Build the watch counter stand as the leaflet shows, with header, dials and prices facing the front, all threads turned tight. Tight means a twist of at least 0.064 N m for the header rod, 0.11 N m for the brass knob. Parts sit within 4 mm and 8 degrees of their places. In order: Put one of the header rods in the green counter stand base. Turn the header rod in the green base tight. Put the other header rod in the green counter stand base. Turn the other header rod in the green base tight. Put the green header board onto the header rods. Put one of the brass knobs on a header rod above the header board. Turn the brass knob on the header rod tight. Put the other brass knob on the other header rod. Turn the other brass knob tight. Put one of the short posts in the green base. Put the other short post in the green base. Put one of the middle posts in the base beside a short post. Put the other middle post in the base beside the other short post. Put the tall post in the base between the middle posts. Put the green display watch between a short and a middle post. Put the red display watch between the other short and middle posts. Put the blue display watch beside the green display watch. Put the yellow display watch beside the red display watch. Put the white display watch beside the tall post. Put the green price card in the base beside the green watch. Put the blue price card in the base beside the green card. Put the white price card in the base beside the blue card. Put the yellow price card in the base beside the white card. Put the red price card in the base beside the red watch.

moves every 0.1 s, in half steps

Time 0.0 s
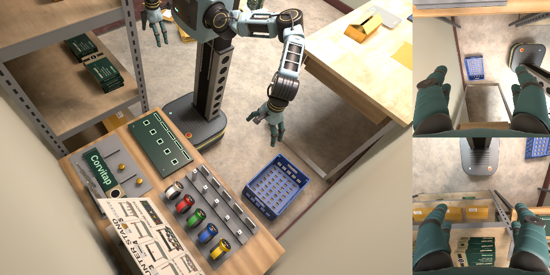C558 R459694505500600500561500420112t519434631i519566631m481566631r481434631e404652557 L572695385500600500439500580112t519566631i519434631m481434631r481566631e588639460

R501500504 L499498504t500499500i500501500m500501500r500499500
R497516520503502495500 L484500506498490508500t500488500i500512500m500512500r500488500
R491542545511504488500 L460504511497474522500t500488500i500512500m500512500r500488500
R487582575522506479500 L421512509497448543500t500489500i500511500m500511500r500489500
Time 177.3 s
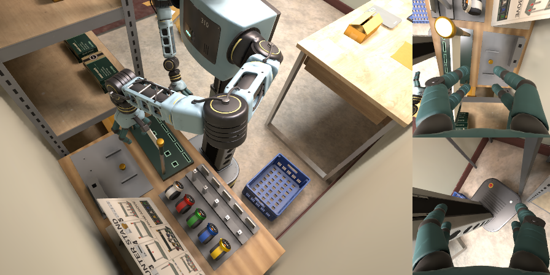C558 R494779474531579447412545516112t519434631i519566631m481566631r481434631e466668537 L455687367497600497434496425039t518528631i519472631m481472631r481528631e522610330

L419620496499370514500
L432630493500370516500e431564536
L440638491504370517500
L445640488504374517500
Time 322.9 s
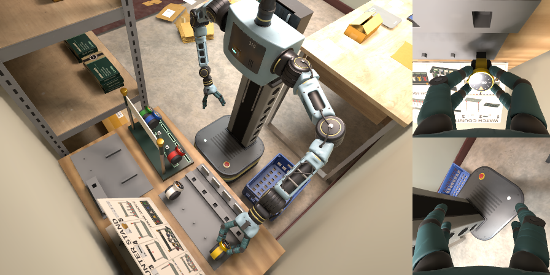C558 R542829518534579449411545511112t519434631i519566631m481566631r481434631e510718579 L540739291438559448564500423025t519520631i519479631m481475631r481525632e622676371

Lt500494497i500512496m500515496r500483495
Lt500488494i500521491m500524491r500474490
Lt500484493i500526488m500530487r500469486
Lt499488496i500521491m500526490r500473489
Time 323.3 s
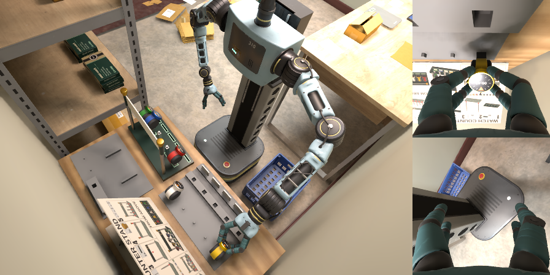C558 R542829518534579449411545511112t519434631i519566631m481566631r481434631e510718579 L540739291438559448564500423017t519516629i519483630m481477631r481523631e622676371

Lt499493498i500515494m500521493r500477492
L500498502t499493498i500516494r500478492
L499498504
hold
hold
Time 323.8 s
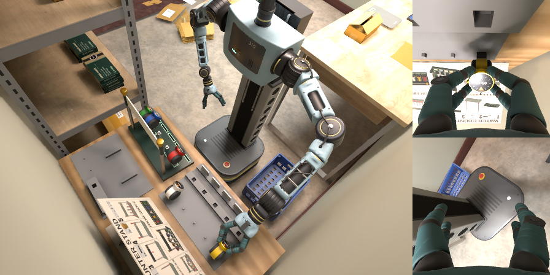C558 R542829517534579449411545511112t519434631i519566631m481566631r481434631e510718579 L540739291438559448564500423018t519516629i519483630m481477631r481523631e622676371

hold
hold
L500486502
L499470504
L496442509
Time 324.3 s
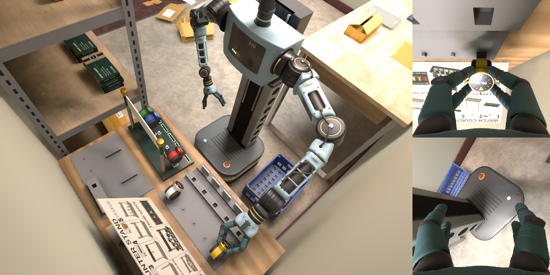C558 R542829517534579449411545511112t519434631i519566631m481566631r481434631e510718579 L540738291438559448564500423018t519516629i519483630m481477631r481523631e622675371

L491418520
L478406546t499491497i500517493m500522492r500476491
L463406573500502500500t499489496i500520491m500525490r500473489
L445412604t499488494i500523489m500528488r500471487
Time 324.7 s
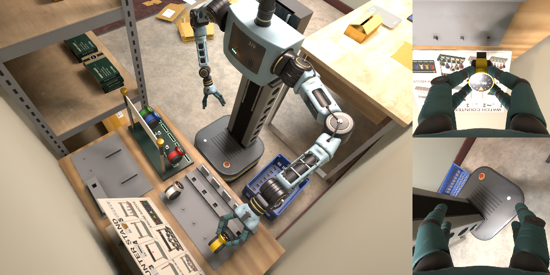C558 R542829517534579449411545511112t519434631i519566631m481566631r481434631e510718579 L537725297438559449564500423017t519516629i519483630m481477631r481523631e627671373

L431418627t499487494i500524488m500529487r500469486
L423424641500502500500
L421426649500504502500r500470487
L420430653e484476496
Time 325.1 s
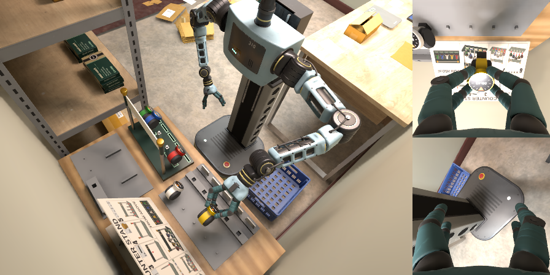C558 R542829517534579449411545511112t519434631i519566631m481566631r481434631e510718579 L526713317438559449563500422016t519516629i519483630m481477631r481523631e630670374

L419436655500504502500e468472490
L417448656500504500500e450464485
L417464658500504500500
L414482662500506500500
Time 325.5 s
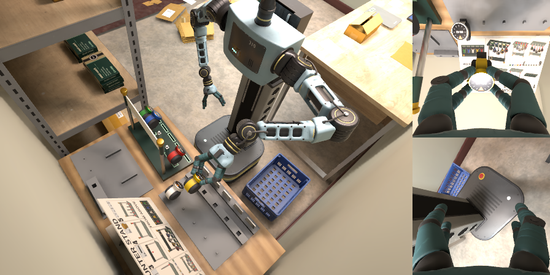C558 R542829518534579449411545511112t519434631i519566631m481566631r481434631e511718579 L513704341437559450562500422016t519516629i519483630m481477631r481523631e624665372

L413494664
L413502664e381466488
L416508662500504502500e369466498
L422516654
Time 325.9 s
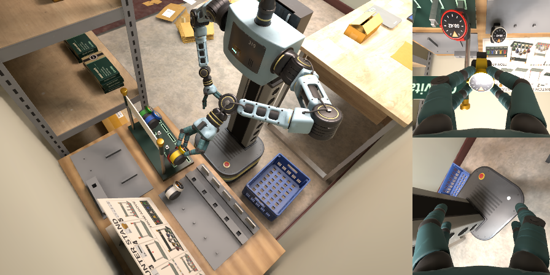C558 R542829518534579449411545511112t519434631i519566631m481566631r481434631e511718579 L499704367436559451561499421016t519516629i519483630m481477631r481523631e606659370

L430526639500504500500
L446546608502504500500
L462562575
L481564543
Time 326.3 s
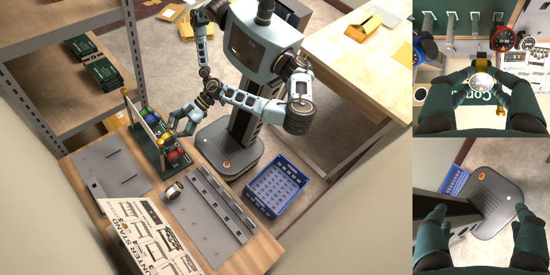C558 R542829518534579449411545511112t519434631i519566631m481566631r481434631e511718579 L489710386435559452559499420016t519516629i519483630m481477631r481523631e587659373

L493554519
L500534508e487512501
Lt499493498i500516494m500521493r500477492e493500502
Li500515494m500520493r500478492
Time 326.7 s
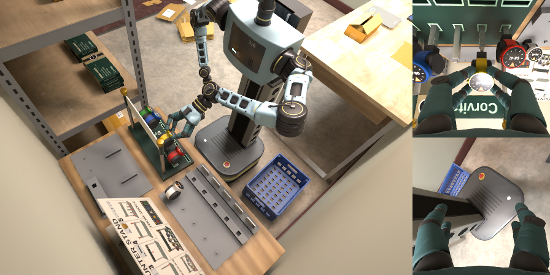C558 R542829518534579449411545511112t519434631i519566631m481566631r481434631e511717579 L488717389435559452559500419017t519516629i519483630m481477631r481523631e583662373

hold
hold
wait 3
L504498499
hold
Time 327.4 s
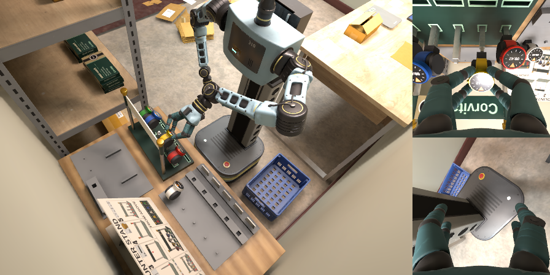C558 R542829518534579449411545511112t519434631i519566631m481566631r481434631e511718579 L488717389435559452559500419017t519516629i519483630m481477631r481523631e583661373

hold
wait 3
L502500500
L504502501
L504504501
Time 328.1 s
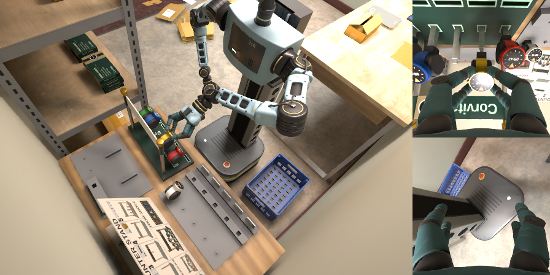C558 R542829518534579449411545511112t519434631i519566631m481566631r481434631e511718579 L488717389435559452559500419017t519516629i519483630m481477631r481523631e584661373

L504508501
L502510500
L502512500
L502510500t499491497i500517493m500522492r500476491
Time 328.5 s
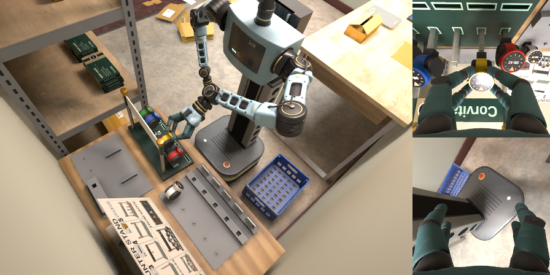C558 R542829518534579449411545511112t519434631i519566631m481566631r481434631e511718579 L488719389435559452559500419017t519516629i519483630m481477631r481523631e583662373

Lt499490496i500520491m500525490r500473489
Lt499488495i500522489m500527488r500471487
Lt499487495i500523489m500529488r500469487
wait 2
L502502500
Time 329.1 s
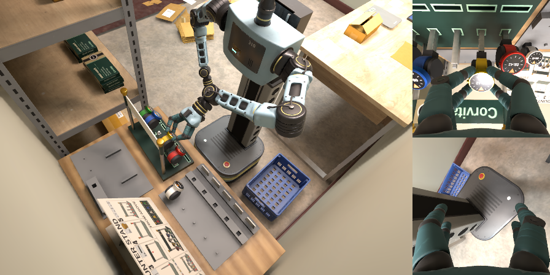C558 R542829518534579449411545511112t519434631i519566631m481566631r481434631e511718579 L488720389435559452559500419016t519516629i519483630m481477631r481523631e583663373

L502504500m500528488r500470487
L504506501t499493497i500515493m500521492r500477491
L504504501t499504501i500501499m500507498r500492497
Lt499511502i500490501m500496500r500503500
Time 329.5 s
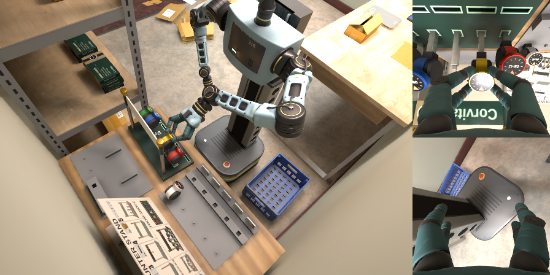C558 R542829518534579449411545511112t519434631i519566631m481566631r481434631e511718579 L488721389435559452559500419021t519519629i519482630m481477631r481524631e583663373

Lt499512502i500488501m500495500r500505500
L507496504t500510501i500488501m500495500
L515490508t500503500i500494501
L529478507i500499500m500499500r500501500
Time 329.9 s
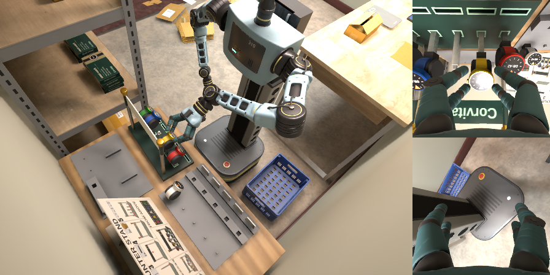C558 R542829518534579449411545511112t519434631i519566631m481566631r481434631e511718579 L489720389435559453559500419042t518529631i519471631m481472631r481528631e584663373

L544470499t500499500i500501500
L558466475500498500500
L568470445500496500500
L574484410500494500500
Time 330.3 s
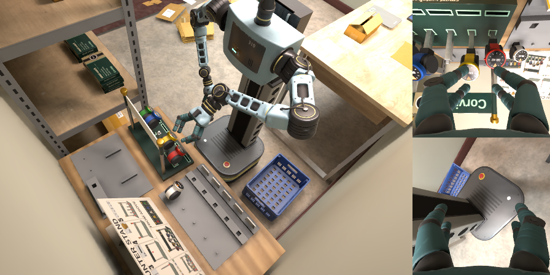C558 R542829518534579449411545511112t519434631i519566631m481566631r481434631e511718579 L498715385435559452560500420041t518528631i519471631m481472631r481528631e593662371

L577502385500492500500e624514492
L573526374500492500500e618524499
L562544376e598530504
L537560386498494500500e557530502
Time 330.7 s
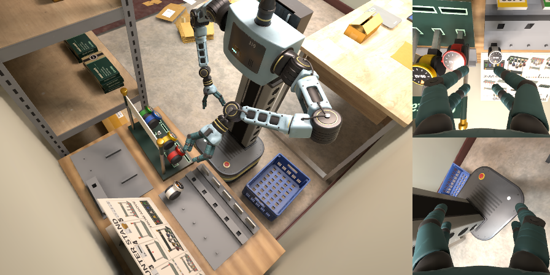C558 R542829518534579449411545511112t519434631i519566631m481566631r481434631e511718579 L508719365437559450562501422041t518528631i519472631m481472631r481528631e612665370

L511568398e515524500
L481570413
L458568430
L453554449
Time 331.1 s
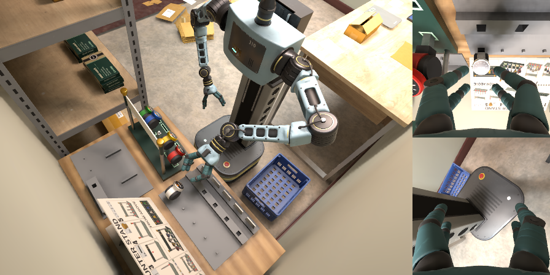C558 R542829518534579449411545511112t519434631i519566631m481566631r481434631e511717578 L506731350438559448564500423041t518528631i519472631m481472631r481528631e611669369

L461538467
L477520484
hold
hold
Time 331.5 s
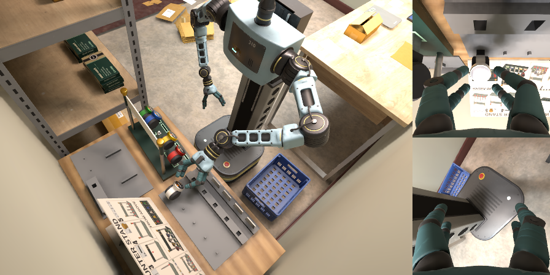C558 R542829518534579449411545511112t519434631i519566631m481566631r481434631e511717579 L502734347438559448564500423041t518528631i519472631m481472631r481528631e606670369

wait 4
L500498502
hold
hold
hold
L497502497
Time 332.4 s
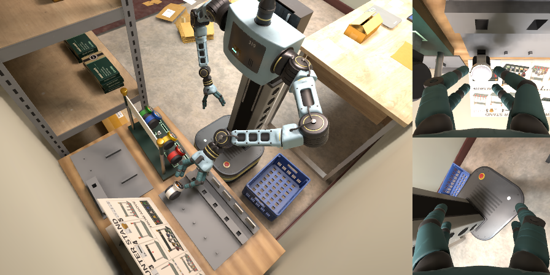C558 R542829518534579449411545511112t519434631i519566631m481566631r481434631e511717579 L501734347438559448564500423041t518528631i519472631m481472631r481528631e605670369

L493508494
L485516488
L480520482
L480520482
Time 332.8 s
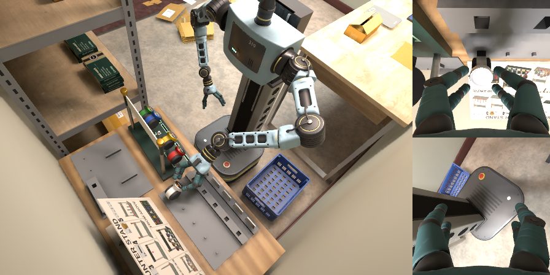C558 R542829518534579449411545511112t519434631i519566631m481566631r481434631e511717578 L499736346438559448564500423041t518528631i519472631m481472631r481528631e602671369

L483516485t500494500i500506500m500505500r500494500
Lt500499500i500502500m500502500r500497500
L495504497t500492498i500512497m500512497r500487497
Lt500495500i500504500m500504500r500495500
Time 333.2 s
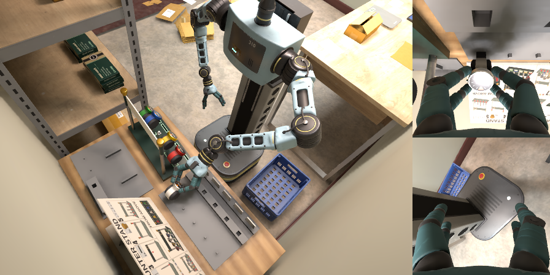C558 R542829518534579449411545511112t519434631i519566631m481566631r481434631e511717579 L497739344438559448564500423028t518523630i519478630m481476630r481523631e600672369

L500500500t500496501i500503501m500499501r500501501
Lt500498501i500497501r500501500
Lt500497499i500506498m500508498r500491497
Lt500490496i500517494m500520494r500480493
Lt500489495i500520493m500523492r500478492
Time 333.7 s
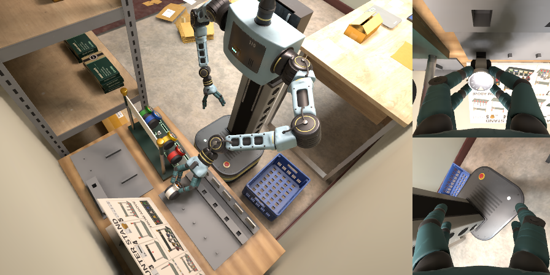C558 R542829518534579449411545511112t519434631i519566631m481566631r481434631e511717578 L497739344438559448564500423024t518520631i519479630m481476631r481523631e599672369

Lt500490496i500517494
hold
L502490500r500478492
L502474500
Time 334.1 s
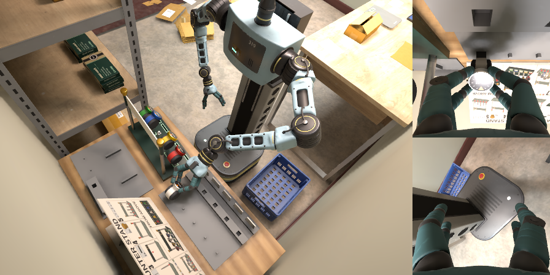C558 R542829518534579449411545511112t519434631i519566631m481566631r481434631e511717579 L497738343438559448564500423021t519518630i519481630m481477631r481523631e600672369

L502440500e512468501
L501402502e518450502
L503372513
L503360530t500489496i500519493m500523491r500476491
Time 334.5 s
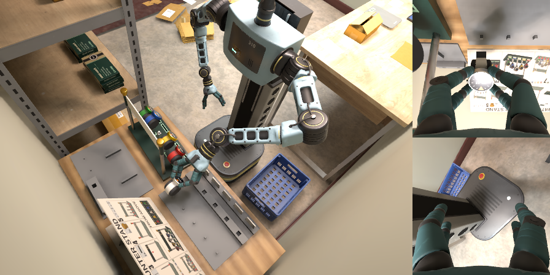C558 R542829518534579449411545511112t519434631i519566631m481566631r481434631e511718579 L497724344438559448564500423021t519518630i519481630m481477631r481523631e602666369

L505366555t500487495i500521491m500526489r500473489
L507382586502502500500t500486494i500524489m500529487r500471487
L510400616500504500500
L510414639e496456509
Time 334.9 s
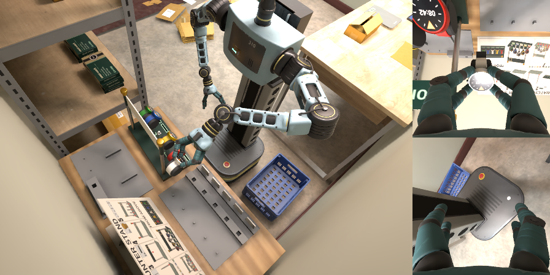C558 R542829518534579449411545511112t519434631i519566631m481566631r481434631e511718579 L498705358437559449563500422020t519517629i519482630m481478631r481522631e606659370

L503428649500504500500e472454512
L491442650500504500500e447450515
L467458646500506500500e417454520
L438478637e385458529
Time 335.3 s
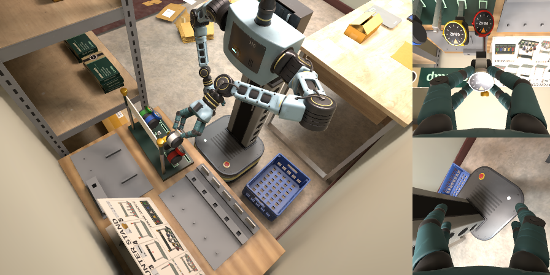C558 R542829518534579449411545511112t519434631i519566631m481566631r481434631e511718579 L496696381436559450561500421019t519517629i519482630m481478631r481522631e600651373

L419500626500506500500e369470537
L412522610
L423542586
L443560562
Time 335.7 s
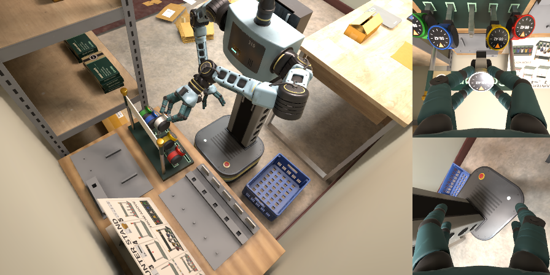C558 R542829518534579449411545511112t519434631i519566631m481566631r481434631e511718579 L482700397436559451560499420019t519517629i519482630m481478631r481522631e579648379

L467566539
L485558519
L496542507
hold
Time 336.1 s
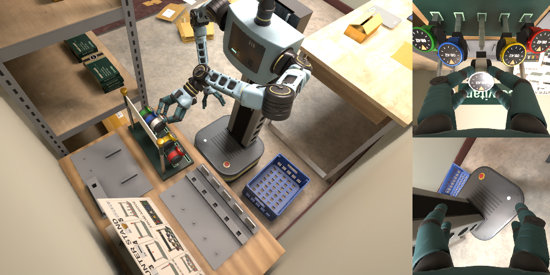C558 R542829518534579449411545511112t519434631i519566631m481566631r481434631e511718579 L479709401435559452560500420019t519517629i519482630m481478631r481522631e571653381

L504510501500502502500
hold
Lt499487495i501523490m501528487r501470487
hold
hold
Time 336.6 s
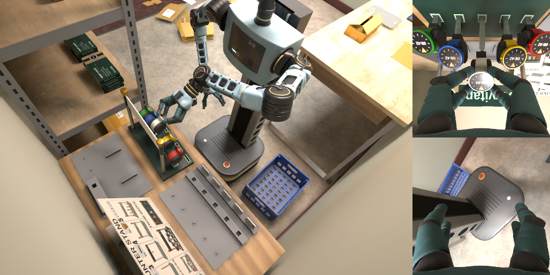C558 R542829518534579449411545511112t519434631i519566631m481566631r481434631e511718579 L479710401435558452559500419020t519517629i519482630m481478631r481522631e571654381

hold
L502498499
hold
L504500499
L504502499500500502500i501523490m501529486r501471487
L504504499i501523490m501529486r501471487
L504508499i501523490m501529486r501471487
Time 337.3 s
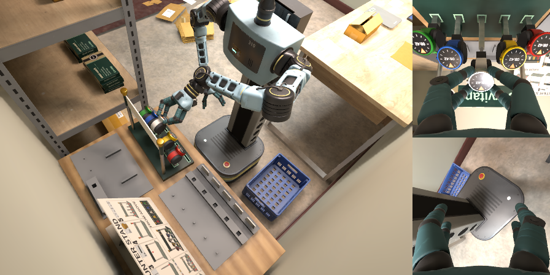C558 R542829518534579449411545511112t519434631i519566631m481566631r481434631e511718579 L479710401434558452559500419020t519517629i519482630m481478630r481522631e571654381

L504512499i501523490m501529487r501471487
L502512500i501523490m501529487r501471487
L502508500i501523490m501529486r501471487
L502504500i501523490m501529486r501471487
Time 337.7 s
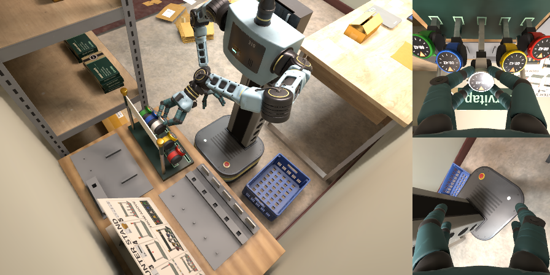C558 R542829518534579449411545511112t519434631i519566631m481566631r481434631e511718579 L479712401434558452559500419020t519517629i519482630m481478630r481522631e571655381

Li501523490m501529486r501471487
Li501523490m501529486r501471487
Li501523490m501529486r501471487
Li502523491m501529487r501471487
Li502523491m502529487r502471487
Li502523491m502529487r502470487
Lt499487496i502523490m502529486r502470487
L504498499i502523490m502529486r502471487
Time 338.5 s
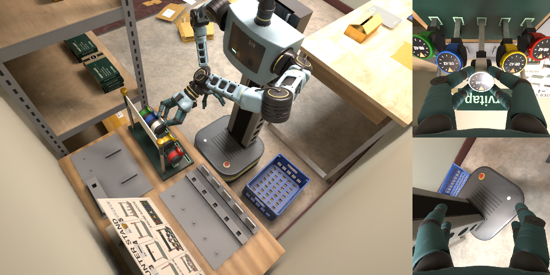C558 R542829518534579449411545511112t519434631i519566631m481566631r481434631e511718579 L479712401434558452559500419020t519518629i519482630m481478630r481522631e571655380

Li502523490m502529486r502471487
Lt499487495i502523490m502529486r502470487
Li502523490m502529486r502470487
Li502523490m502529486r502470487
Li502523490m502529486r502471487
Li502523490m502529486r502471487
L504500501i502523490m502529486r502471487
L504504499i502523490m502529486r502470487
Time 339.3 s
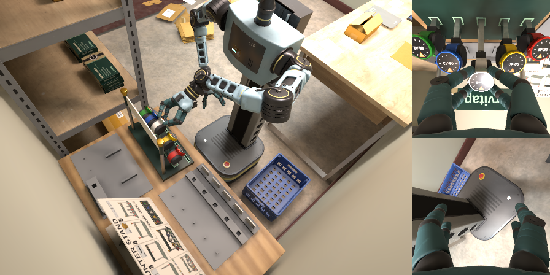C558 R542829518534579449411545511112t519434631i519566631m481566631r481434631e511718579 L479712401434558452559500419020t519518630i519482630m481478630r481522631e571655380

L504506499t499493498i501512496m501515495r501484495e497496503
L504506499t500501500i500501500m500501500r500501500
L502504500t500502500i500498500m500498500r500502500
Lt500504500i500496500m500496500r500504500
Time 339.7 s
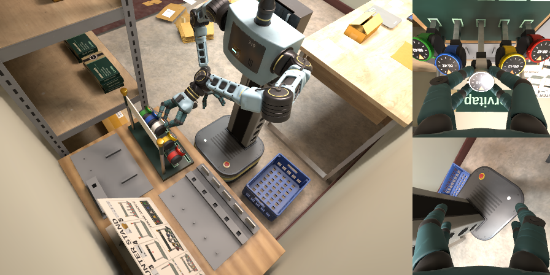C558 R542829518534579449411545511112t519434631i519566631m481566631r481434631e511718579 L480713401434558452559500419024t519520630i519480630m481475631r481525631e571655381

L505498503t500506500i500493500m500495500r500505500
L515490508t500508501i500491500m500494500r500505500
L529480516t500505501i500494500m500497500r500502500
L546468522m500501500r500499500
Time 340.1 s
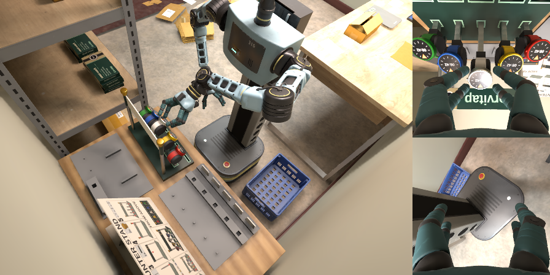C558 R542829518534579449411545511112t519434631i519566631m481566631r481434631e511718579 L482712402434558452559500419039t519527631i519472631m481471631r481529631e571654380

L564472514503500497500t500506500i500494500m500496500r500504500
L579486497506500491500
L589510465512498485500
L595536433516496479500e607510459
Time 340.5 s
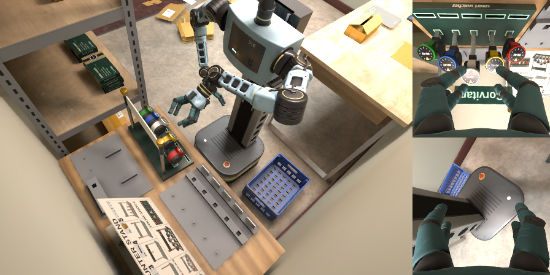C558 R542829518534579449411545511112t519434631i519566631m481566631r481434631e511718579 L492710402436561454559500419049t519533631i519467631m481468631r481532631e580652377

L602556408519496476500e626526460
L603566396521496474500e634532468
L606572393521496472500e636540477
L604574390521496472500e629540489
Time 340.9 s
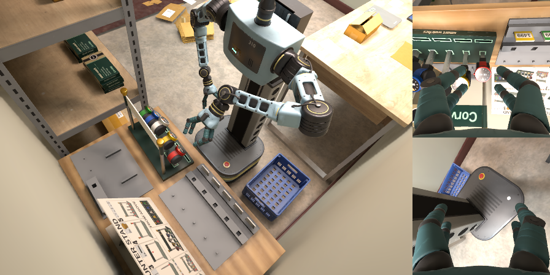C558 R542829518534579449411545511112t519434631i519566631m481566631r481434631e511718579 L508720386446574460560501420050t519533631i519467630m481467631r481533631e600657371

L602574390522496470500e620550497
L603574388522494470500e608554505
L602572390521494472500
L597570393521496472500
